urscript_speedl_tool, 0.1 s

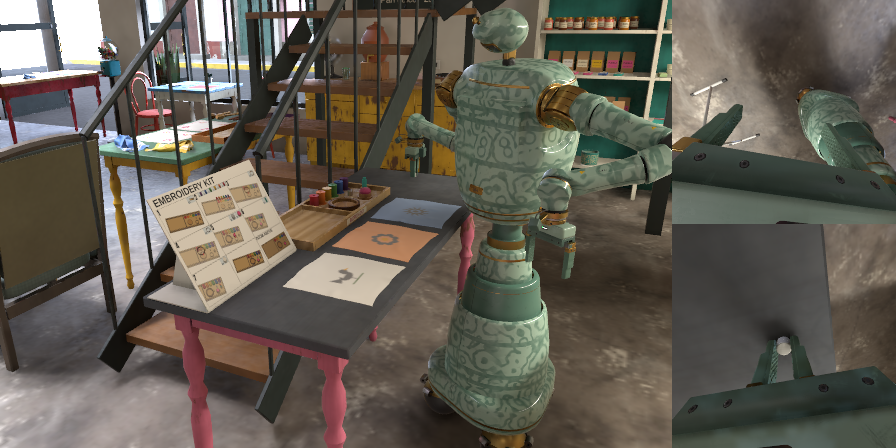R 320 666 2412, 0 100 1, 47 -1 88, 19. L 530 629 1377, 0 100 0, -48 0 88, 110. Base. Camera 1520, -1 35 94, 100 2 0

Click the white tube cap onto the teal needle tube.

speedl(in_tool([0.000, 0.001, -0.101, 0.00, 0.00, 0.00]), a=5) # right
rq_move(218) # right
speedl(in_tool([0.000, 0.000, 0.000, 0.00, 0.00, 0.00]), a=5) # left
rq_move(0) # left
set_base([0.000, 0.000, 0.00])
